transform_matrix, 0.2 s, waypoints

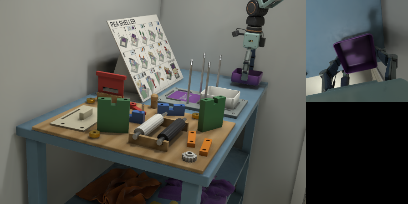R 460 -448 905, 0 -1 -100, -12 -99 0, 115. Base. Camera 425 1176 1262, 25 -92 -31, -96 -28 6
matrix: 0.992 -0.123 0.004 0.460 -0.123 -0.992 -0.005 -0.448 0.005 0.005 -1.000 0.905; gripper: 0.115
base: 0.000 0.000 0.000

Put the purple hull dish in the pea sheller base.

matrix: 0.992 -0.123 0.005 0.462 -0.123 -0.992 -0.005 -0.445 0.005 0.005 -1.000 0.952; gripper: 0.107
